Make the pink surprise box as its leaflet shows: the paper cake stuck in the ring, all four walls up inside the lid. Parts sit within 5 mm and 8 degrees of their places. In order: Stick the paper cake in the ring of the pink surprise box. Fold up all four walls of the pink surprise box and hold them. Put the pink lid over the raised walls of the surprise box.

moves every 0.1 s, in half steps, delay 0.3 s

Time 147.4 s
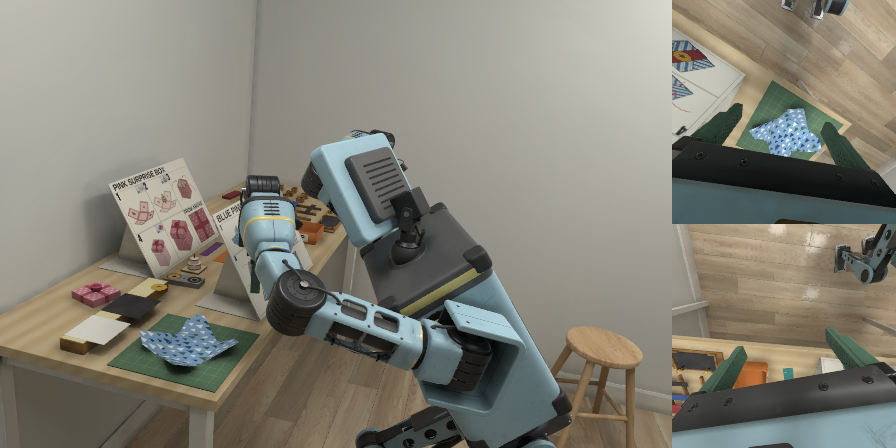C519 R545632699499600501509501400110e499599640 L468642546500600500509500400110e495619482

hold
R483494507500502504500
R457488517501502511500
R431480528503504517500
R408472536504506523500
R393466542507506528500
R382464546506508531500
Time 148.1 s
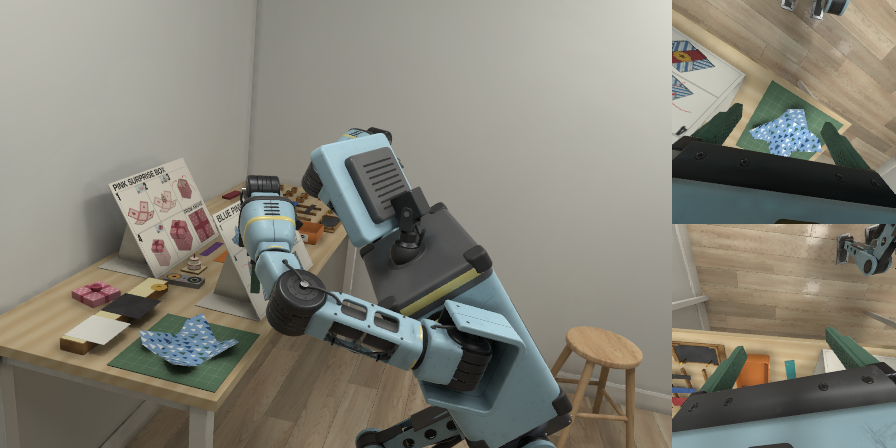C519 R536630703492600502507502400110e500597640 L468642546500600500509500400110e495619482

R383464546506508531500
R397466542506508527500
R420474534504506523500e514486504
R442482524503504517500
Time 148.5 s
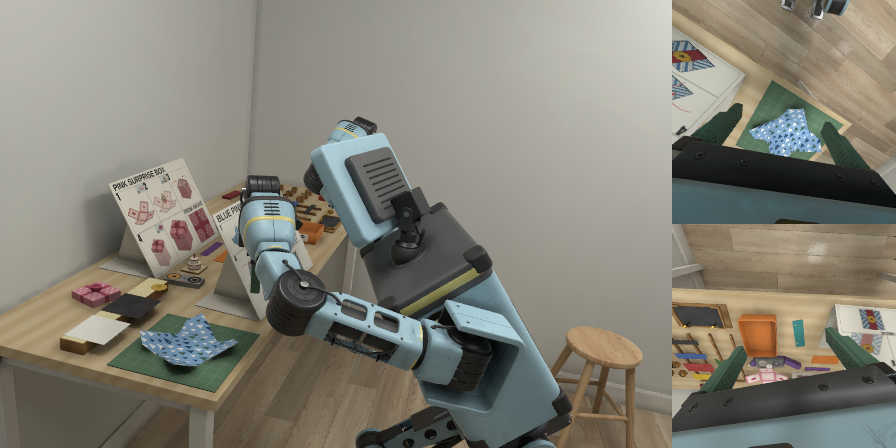C519 R511622712472596507501507400110e502595640 L468642546500600500509500400110e495619482

R467488514503502510500
R488494507503500505500
R497498502
hold
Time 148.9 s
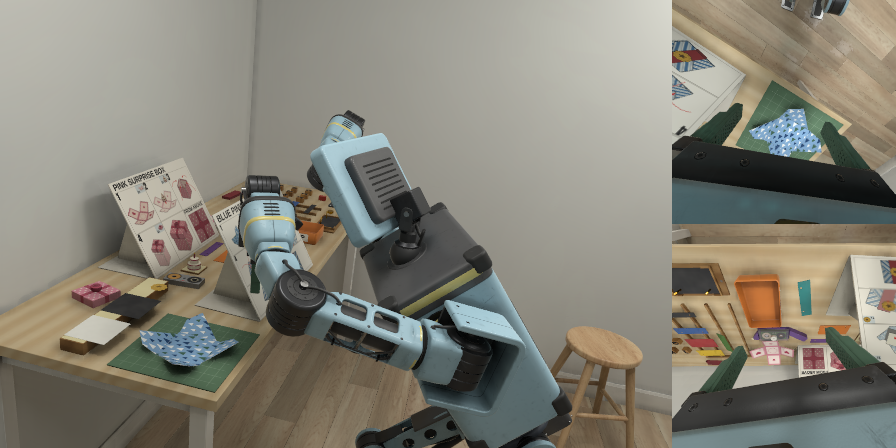C519 R498618718461592510496509400110e504593641 L468642546500600500509500400110e495619482

hold
hold
R502494499e498500504 L500494500e503494501
R503486501e497500506 L500484500e503484501
R503476501e498494508 L503474501e505474502
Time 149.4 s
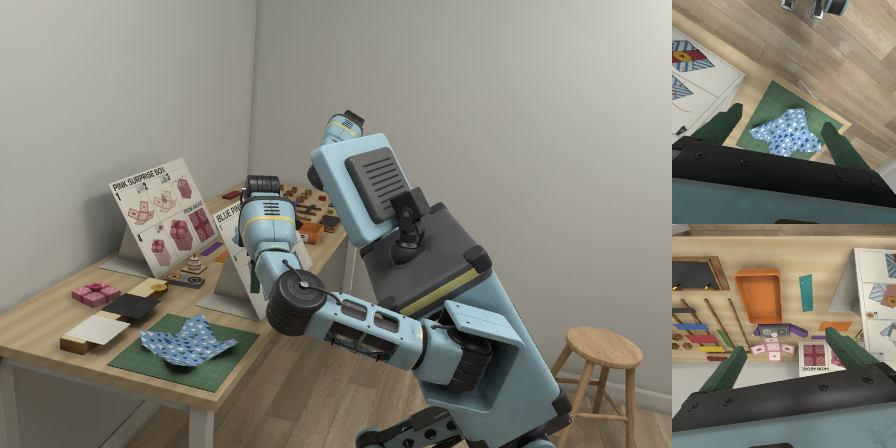C519 R498617718460591510497510401110e504593641 L468642546500600500509500400110e495619482

R500468500e498486508 L503466501e506468503
R501460502e500476509 L500460500e508460502
R503454501e504470507 L500454500e509454504
R502450499e507470508 L500450500e510454506
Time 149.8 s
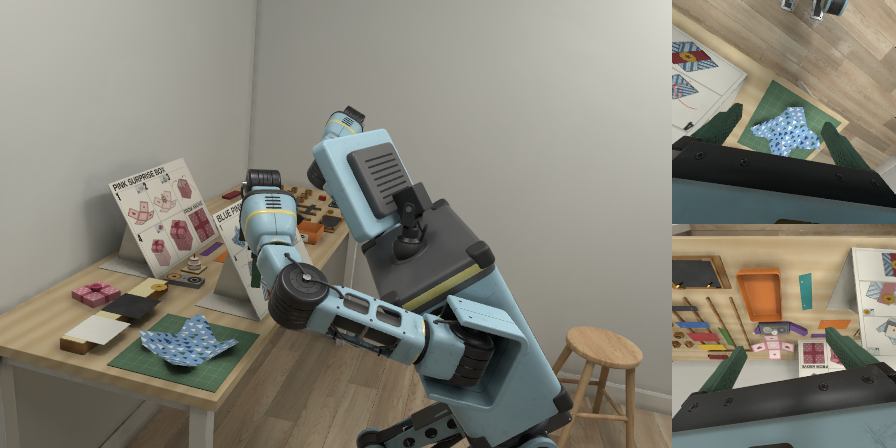C519 R498612718460591510497510401110e503591643 L468636546500600500509500400110e496614483

R500458500e504474507 L500458500e507460505
R498460501e503472505 L500460500e506462503
R500460500e505468504 L500458500499500503500e508458502
R500462500499500503500e504470502 L500460500e508460502
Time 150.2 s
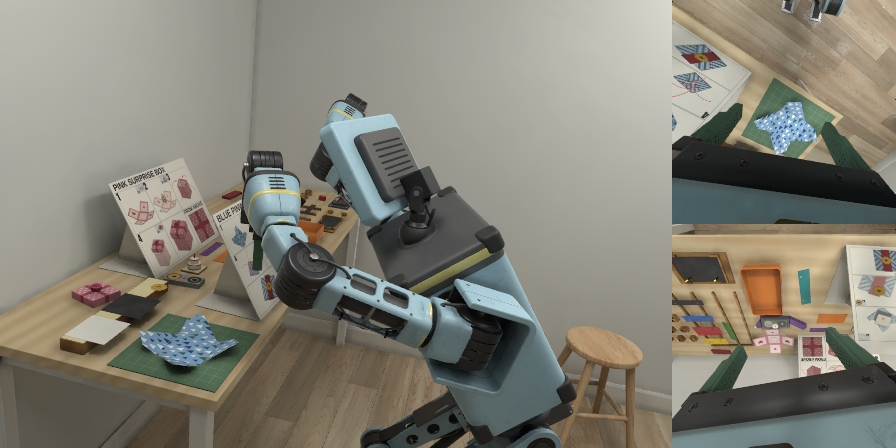C519 R499602718460591510497510401110e504585644 L468626546500600500509500400110e498604484

R500460500e505470504 L500460500500500500500e506462503
R500462500e504468502 L500462500e506462503
R500464500e504468502 L500464500e505462502
R500460500e504468502 L500460500e506460503
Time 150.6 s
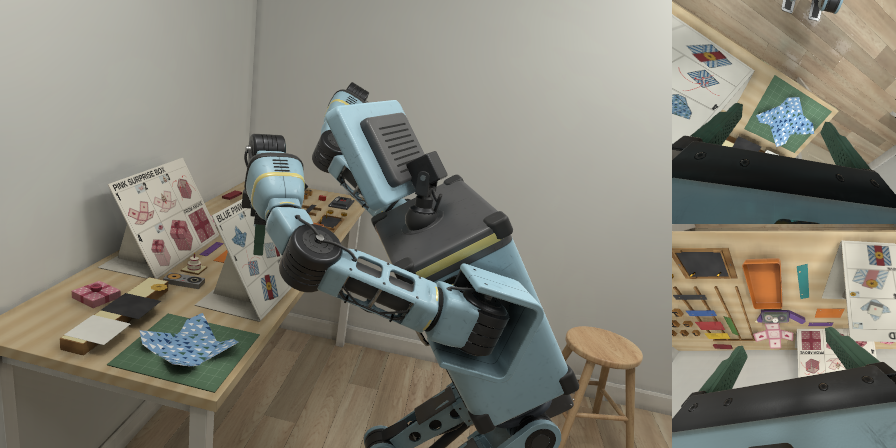C519 R499593718459591510497509401110e505578645 L468616546499600500509500400110e500595485

R500458500e504466502 L500458500e506458503
R500458500e504464502 L500456500e508456502
R500456500e505462502 L500456500e508456502
R500456500e507458501 L500456500e509456504
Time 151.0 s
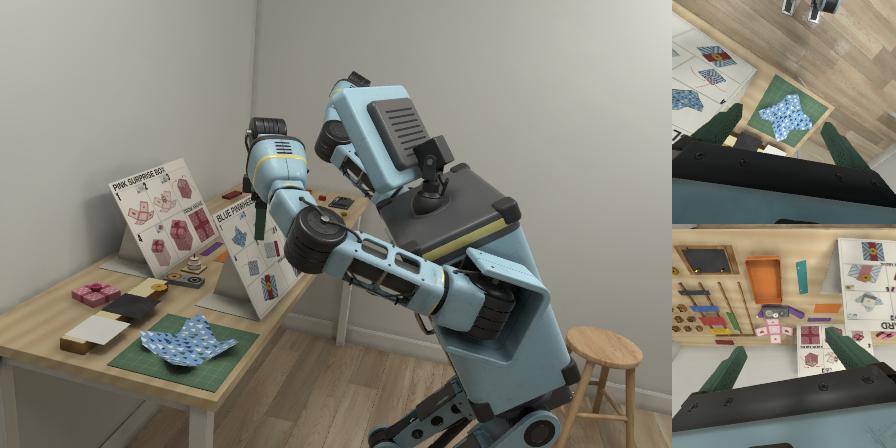C519 R499583718459591510497509401110e506571646 L468606546499600500509500400110e501586485

R502460499e506460499 L500458500e508458502
R502460499e506462499 L500460500501500502500e508460502
R500458500e507464501 L500458500e509462504
R500462500e507464501 L500462500e509462504
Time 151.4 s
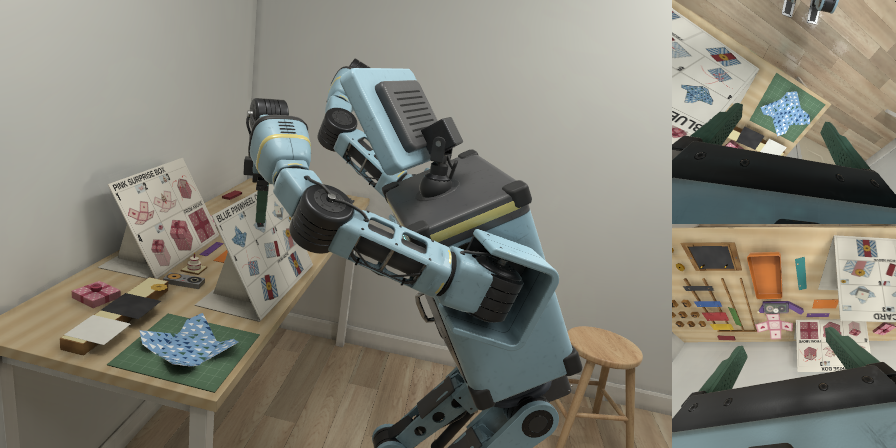C519 R499574718459591510497509400110e508562646 L468598546499600500509500400110e503576486

R501464502e507466501 L500464500e510462506
R501464502e507466501 L500464500e511464507
R500462500e507464501 L501460502e512460509
R500460500e509462500 L501458502e515458510
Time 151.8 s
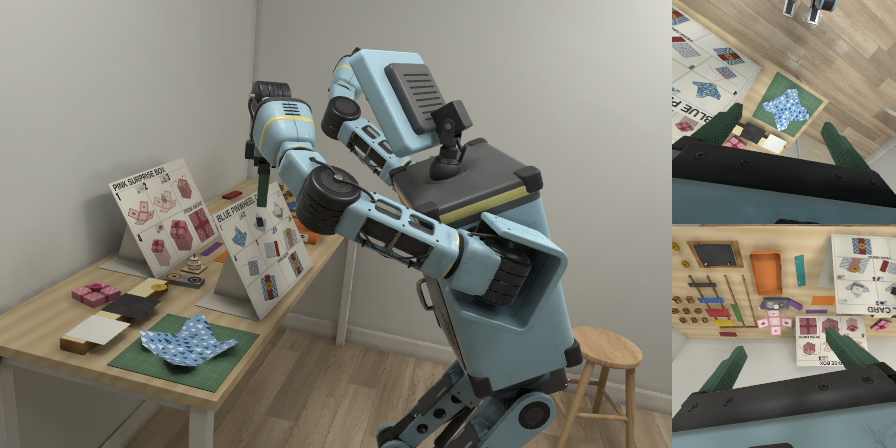C519 R499566718459591510497509401110e509554646 L468589546499600500510500400110e505568487

R500460500e512464500 L500462500e518458511
R500468500e511468499 L499470498e519462510
R497478499e509474495 L497478499e519468510
R495488498 L497490499499500498500e514480508
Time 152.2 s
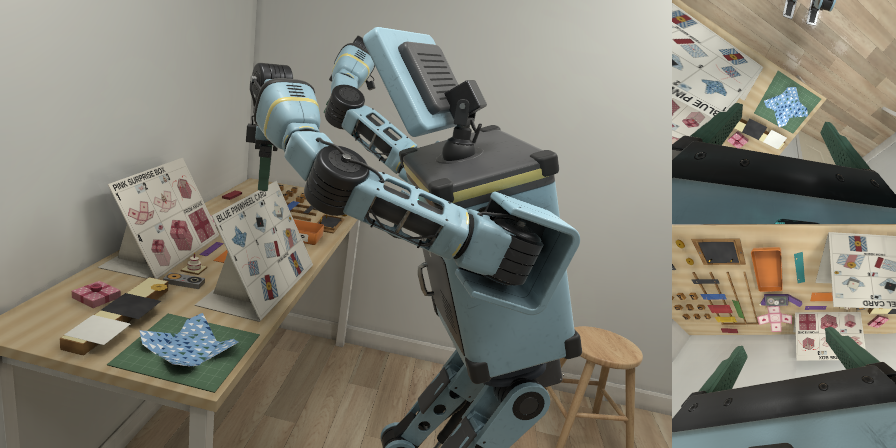C519 R499557718459591510497509401110e511546646 L469580546499600500509500400110e508559489

R495498498501500497500 L497502499
R496502500 L498506501501500497500
hold
hold
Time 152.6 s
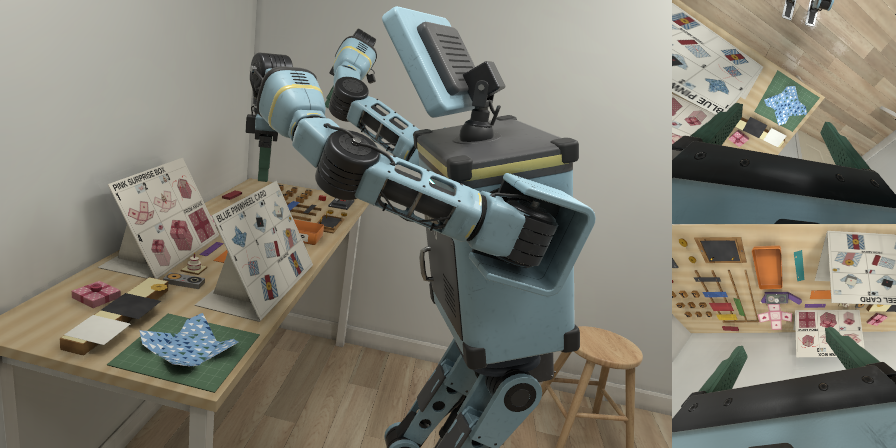C519 R498555718460591510497510401110e512543645 L468579546500600500509500400110e511555491

hold
R476506495503490501500e498492488 L505500488498500501460e503496480
R448518490507476501500e495484475 L509504474498500501460e501492461
R424528483513462502500e493480467 L511508462500500500462e502494443
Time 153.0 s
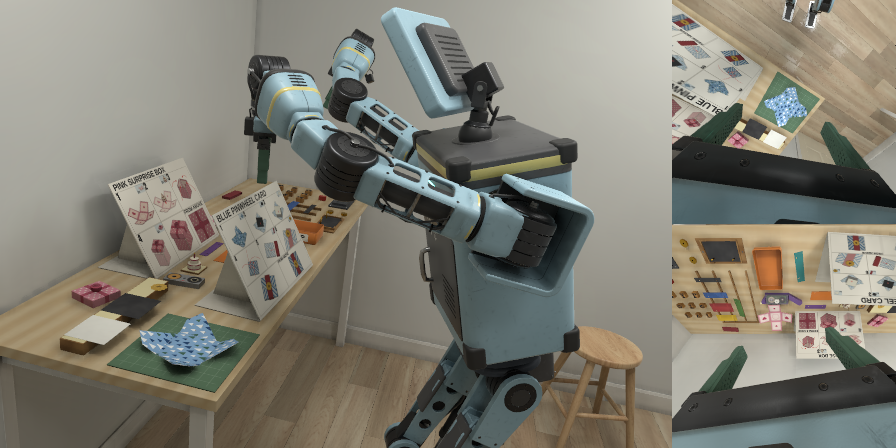C519 R498554718460591510497510401110e512542645 L468578546501600500509500400110e511555491

R409532478518450504500e494480465 L516510454e502494439
R402534473524442505500e491490468 L520508450499504498500e508486433
R399538468526438506500e483512475 L522512446498506497500e512482431
R403538463526436506500e479524480 L521514444500506496500e515478434
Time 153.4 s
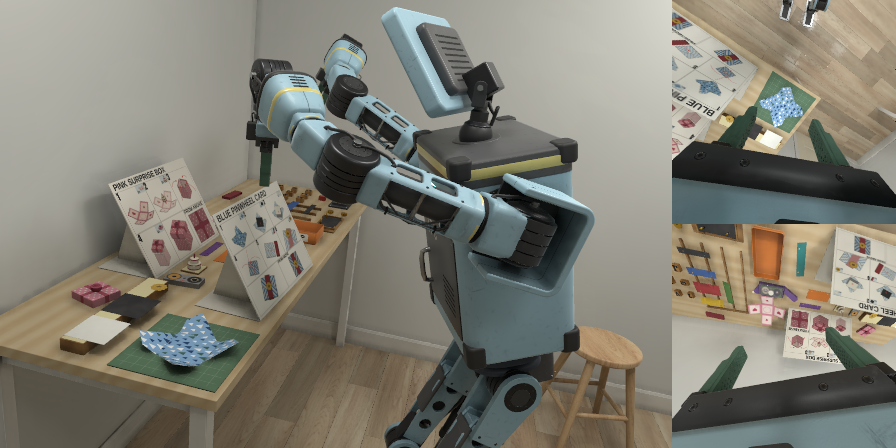C519 R482560715456590507523519405110e511539639 L471580539500600500509500400064e511553480

R407536458527434508500e480526481 L521512444500506496500e520474438
R415532452528436509500 L521512444497506495500e523474443
R419532447530436508500 L523512443497506495500e525472447
R424530442530436508500 L523512443499508494500e524478449
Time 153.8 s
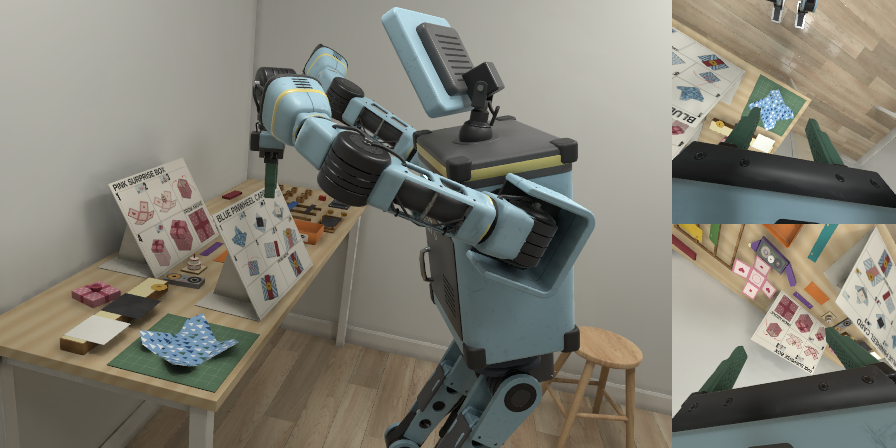C519 R461568707451587502564537432110e507543634 L475583527503600499504499400064e515549465

R430528437528438509500 L521512444499508494500e521492451
R433528430529438511500 L521514444499508494500
R437528425529438511500 L521514444497508495500
R443524420529438511500 L521510444497510495500
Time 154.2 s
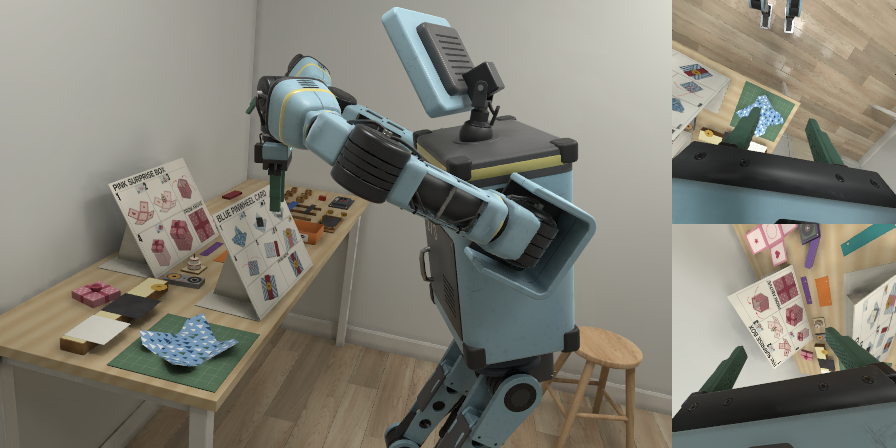C519 R444575694446584496583552480110e503549628 L480586514507600497498497400064e520545454

R450522420529440511500e482550460 L522512446498510492500
R464516436524452510500e480586477 L519510457499506494500e520500470
R474512450517466509500e486598496 L513508470498504497500e518488478
R480512456514470508500e494586506 L510504476498504497500e516488484
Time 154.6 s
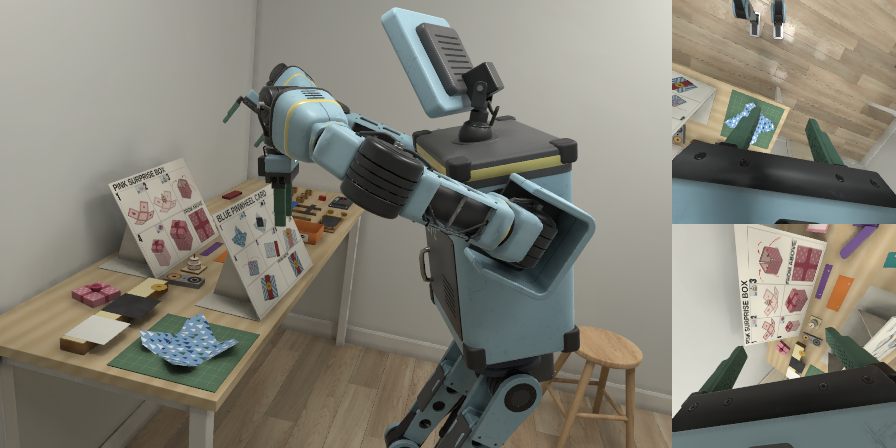C519 R431581677443581488576557531110e499557619 L485589502511599495491496400064e524548443

R480510456513472506500e500574512 L510504476498506497500e513494483
R477510439517466509500e503580517 L514508467500506496500
R474510418523454512500e509586520 L517510456499508494500
R474510402525446516500e515582526 L520510450498510492500
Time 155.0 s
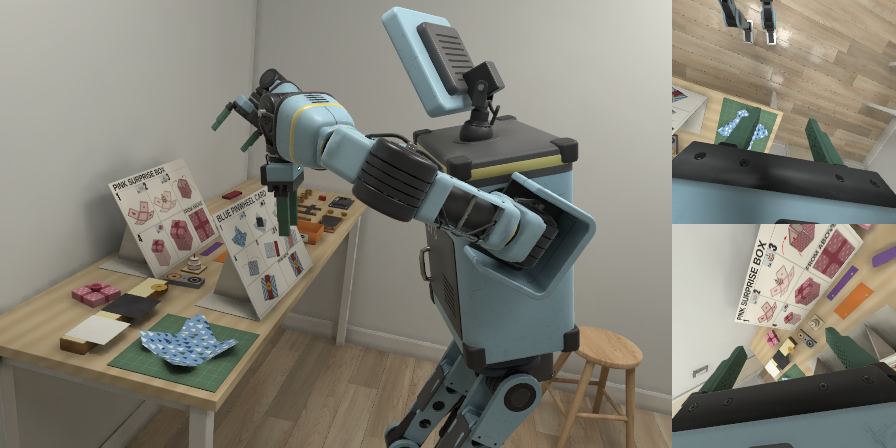C519 R425584666442580485562555556110e497576619 L488591496513599493487495401064e527546439

R478510388525442516500e517574530 L522512446498510492500e528494468
R484510378526442517500e519562533 L524512445498510492500e532494468
R492504376526444517500e520546535 L523510443498510492500e528502468
R500500374524446518500e518530536 L520512443497512490500e530496472
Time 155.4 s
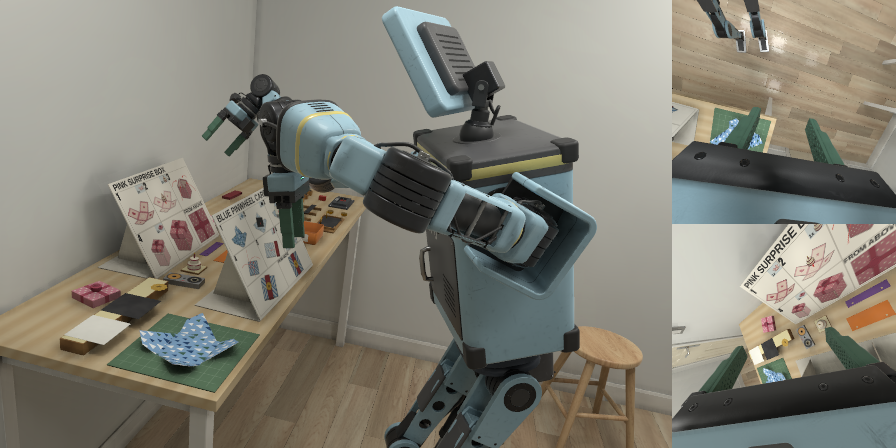C519 R420587644442579477529545584110e500594624 L492594485518598491480495402064e532547432

R504500373522448518500e514518533 L521512444499512489500e529496474
R512494376519452517500e511506531 L521510444499512489500e529498474
R518492377517456518500e508496526 L523512443498512488500e529494479
R522490377515458519500e504490519 L522512442498514488500e529492481
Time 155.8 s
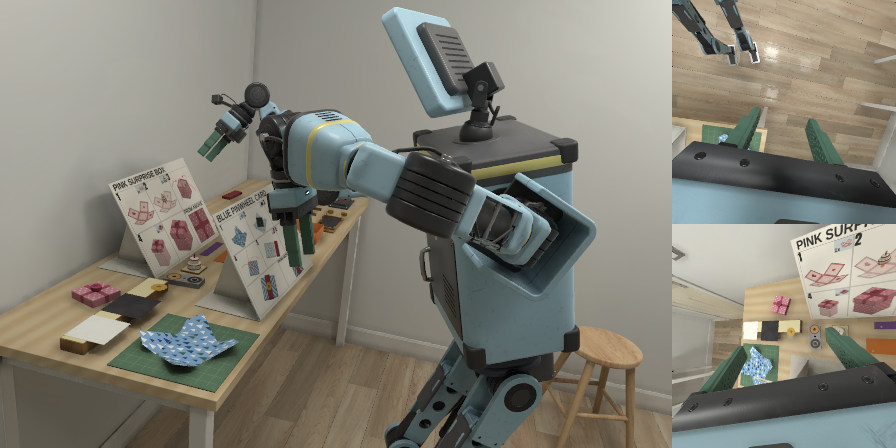C519 R419588616444577469486528595110e504602631 L497596473524596488471495404064e539547425

R528484379514460517500e498482508 L520510443498514488500e528490484
R530486386513466515500e493482499 L518514446498514488500e521500484
R530484398511472515500e491482492 L514510451499512489500e516508484
R524486417507478512500e492482491 L509510458499506494500
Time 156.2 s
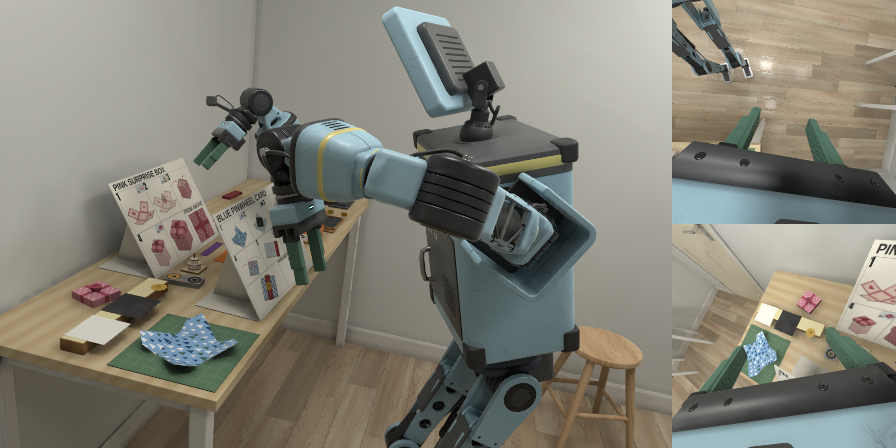C519 R425588589446575462453511588110e505600634 L502599460532593484461497408064e545545421

R517486440503486510500e494482494 L502508471499502498500
R510490465503492505500 L500506484
L499502494499500498500
hold
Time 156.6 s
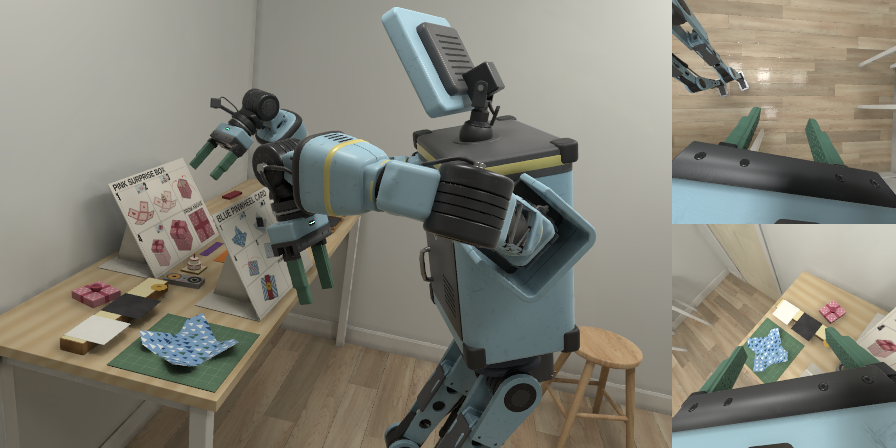C519 R430585570447573457438501579110e503596633 L504601451536592482456499410064e549547418

hold
hold
hold
R500500500 B501498499
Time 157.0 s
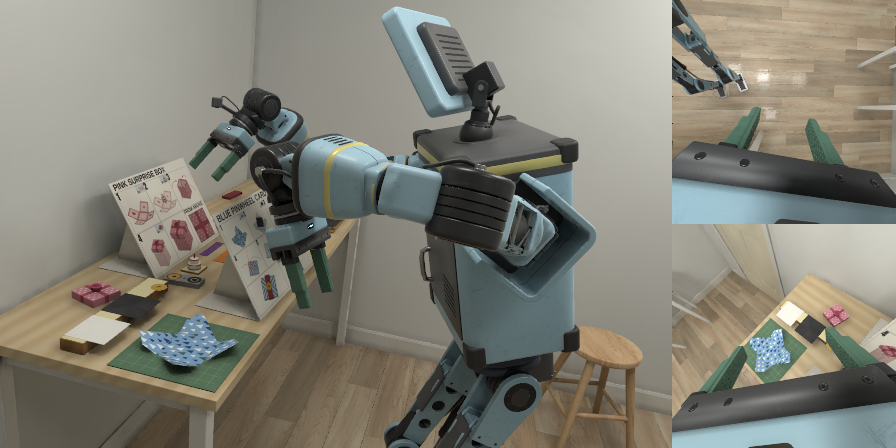C519 R431585568447573457437500578110e503595632 L504601450536591482456499410064e549548418

B503495497
B505493495
B506491493
B508488491
B509485489
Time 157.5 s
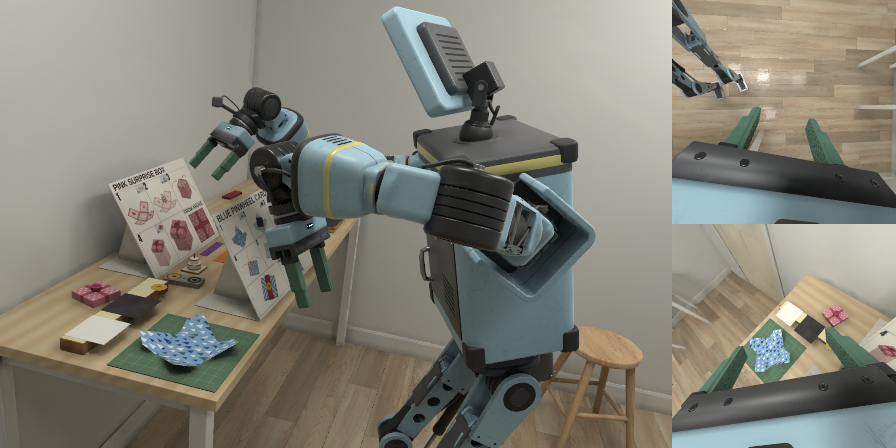C519 R430585570447573457438500578110e502595634 L503601452536591481456499410064e546548420

B511483488
B512481487
B513479485
B515477483
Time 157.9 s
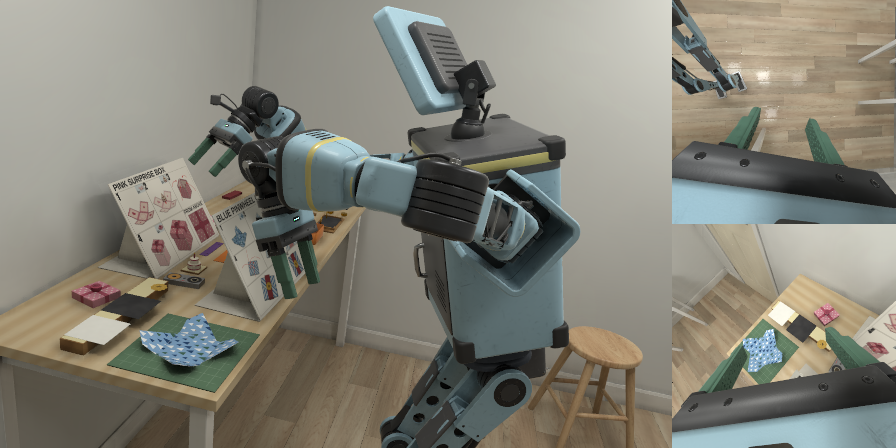C519 R427585581445573459440500580110e500596643 L496601460536591480453499412064e538547427

B516475482
B517473481
B518472480
B519470478
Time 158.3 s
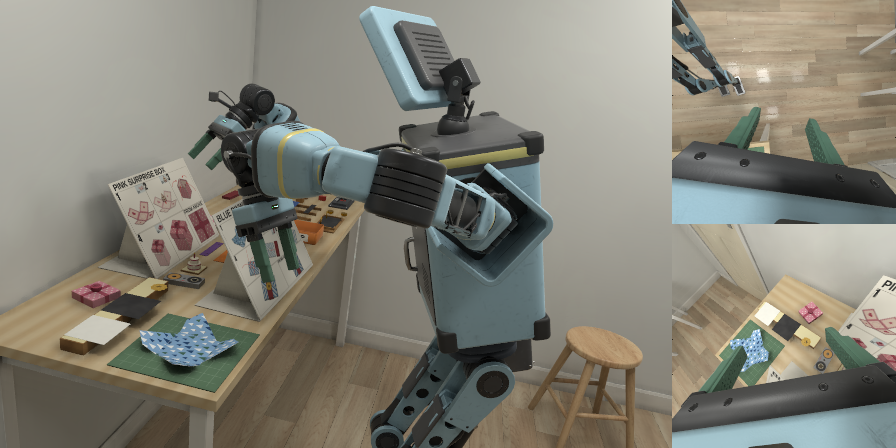C519 R421585598443573462444500583110e498595657 L485601474535591479449499414064e524547440

B520468477
B521466476
B522465475
B522464474
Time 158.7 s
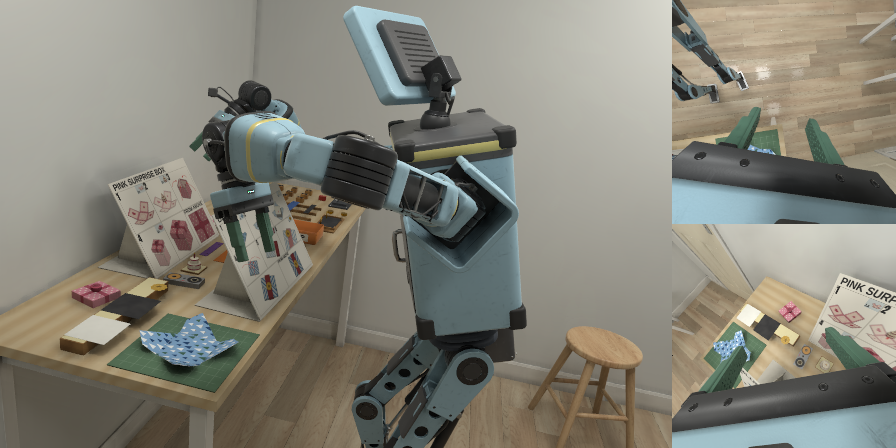C519 R416585621441573465449500586110e496596676 L471601493533591476443499418064e508547457

B523463474
B524462473
B524461472
B524461472
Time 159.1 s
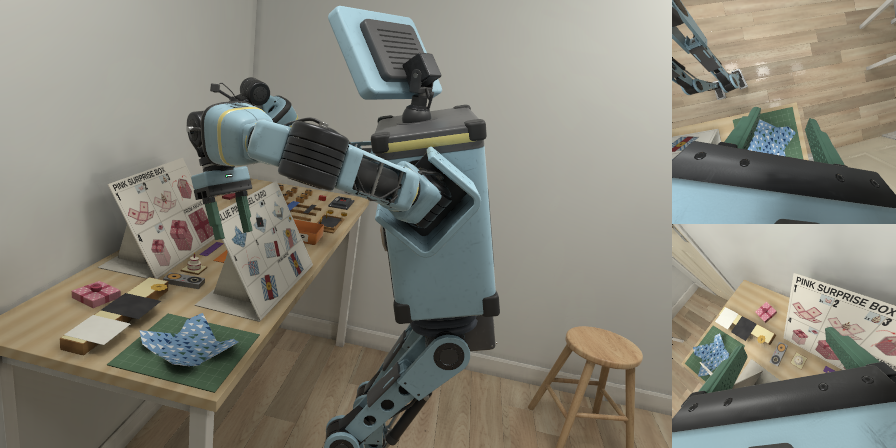C519 R411585650439573470456500590110e496596698 L456601518531591474437499422064e490547479

B525461472
B525460472
B525460471
B525460471
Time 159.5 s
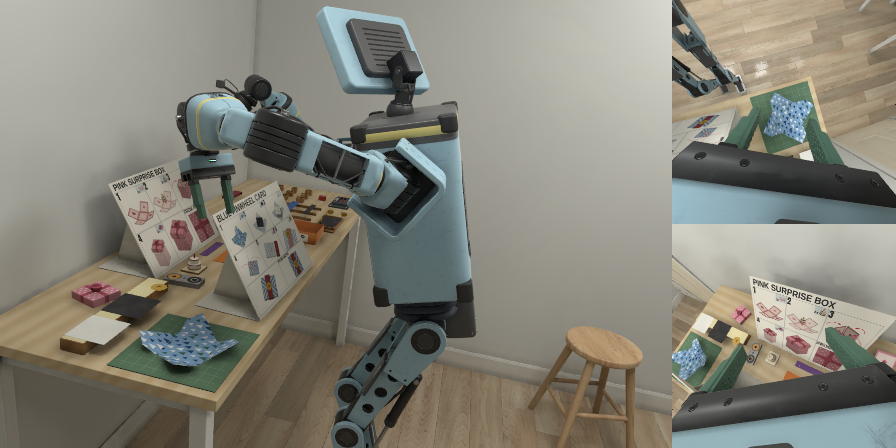C519 R409585682436573475464500593110e497596723 L442601546529591471431499428064e472547505

B525460472
B524460472
B524461472
B524462473
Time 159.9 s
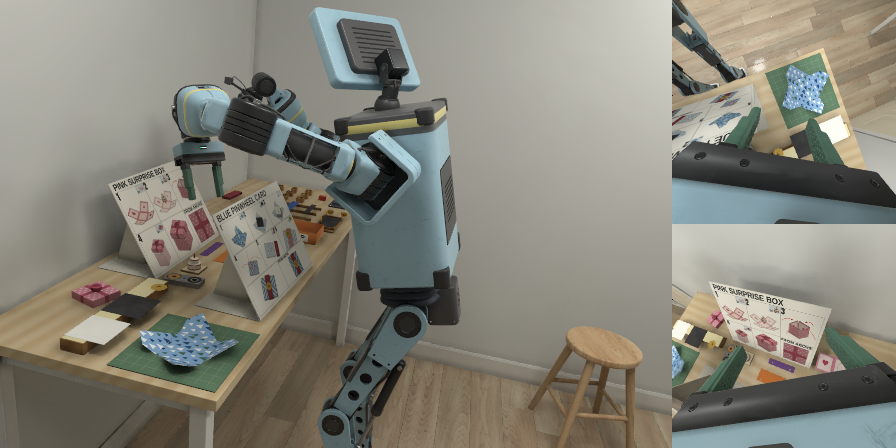C519 R409585714434573481473500596110e501596748 L430601577526591469424499434064e457547533

B524463473
B523463474
B522464475
B521466476
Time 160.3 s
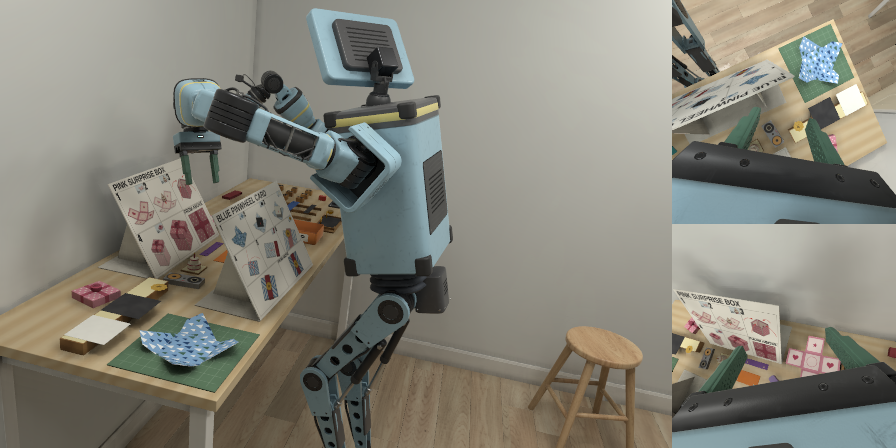C519 R412585746433573487481500598110e506595771 L422601607523591467419499441064e444547561

B520468476
B519469477
B519470479
B518472481
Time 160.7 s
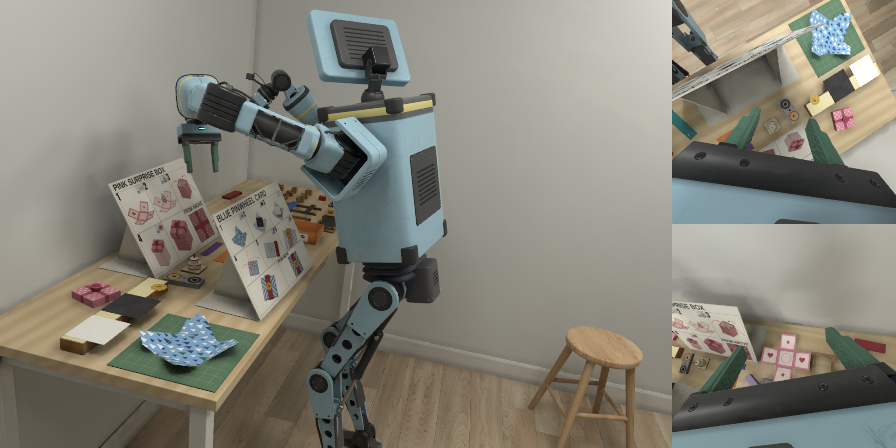C519 R418585778432573493489500599110e513595792 L416601638520591465414499448064e435547587

B517474482
B515476483
B514478484
B512481485
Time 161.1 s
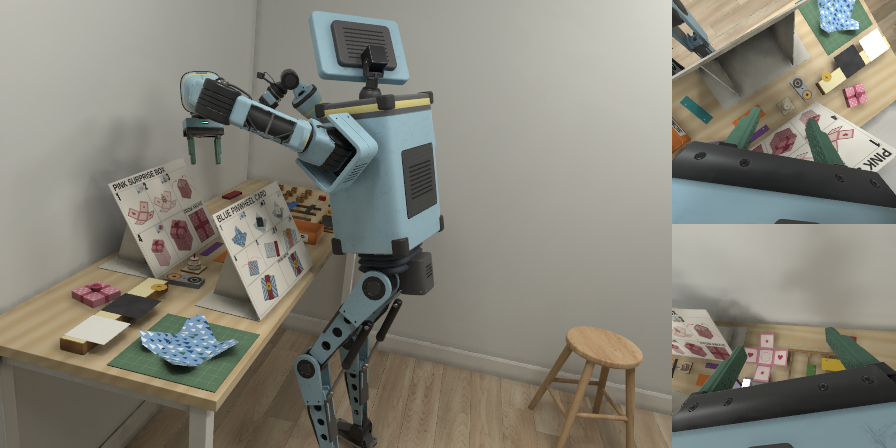C519 R423585798432573496495500600110e519596808 L413601658518591464412499453064e429547608

B511483487
B510485489
B509487491
B507489493
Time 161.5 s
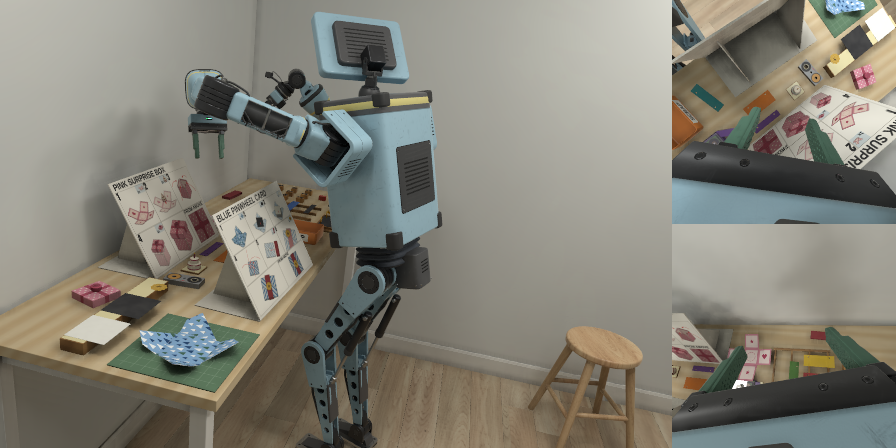C519 R428585814432573500500500600110e525596820 L412601676517591463409499457064e426547624

B505492494
B503494496
B502497498
hold
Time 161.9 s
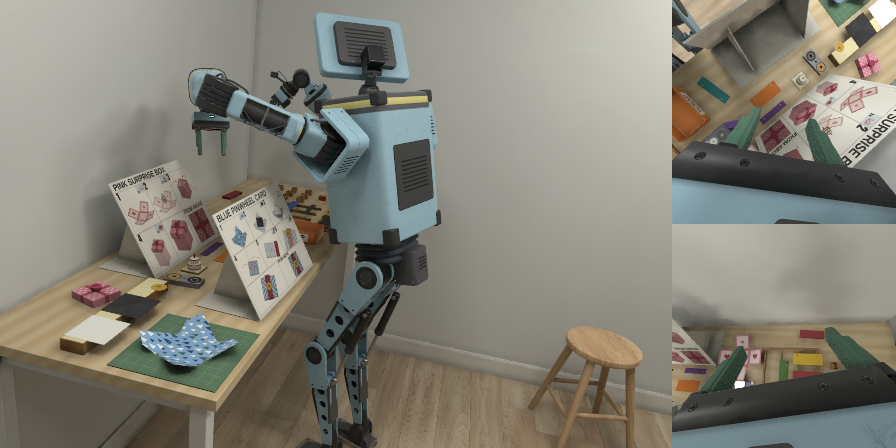C519 R431585824432573501502500600110e528596826 L411601686516591462408499460064e424547633

hold
hold
hold
hold
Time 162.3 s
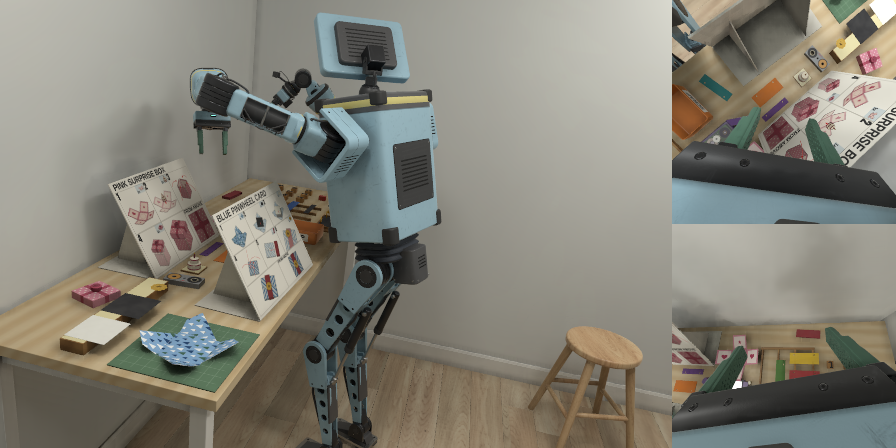C519 R432585825432573502503500600110e528595827 L411601688515591462408499460064e424547634

hold
hold
hold
E512502
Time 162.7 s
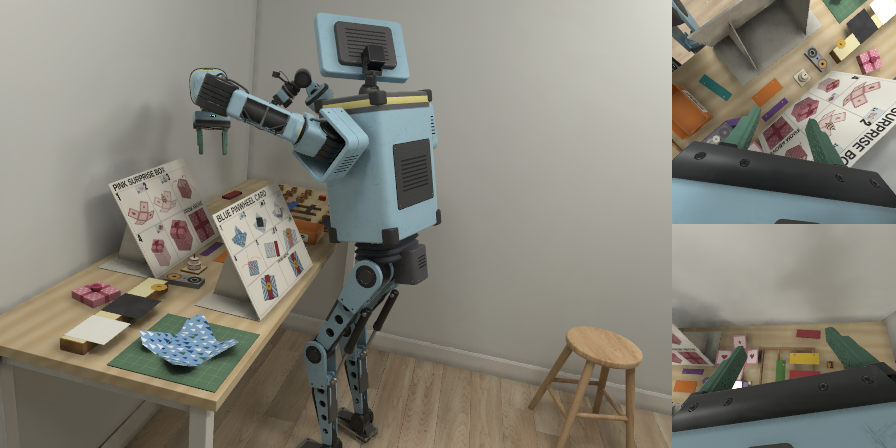C519 R432585825432573502503500600110e528595827 L411601687515591462408499460064e424547634

E537506
E569511
E601516
E627520
E642523
